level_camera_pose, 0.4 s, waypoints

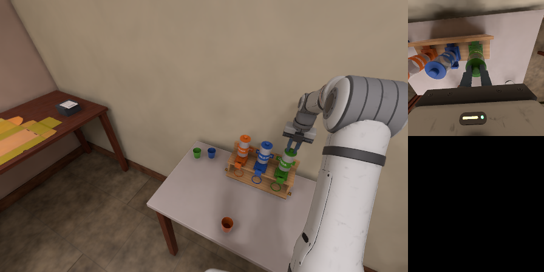R 380 565 573, 0 100 -1, 89 0 -45, 18. Base. Camera 856, 0 65 76, 100 0 0
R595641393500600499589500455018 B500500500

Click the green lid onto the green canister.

R595645393500600499589500455000
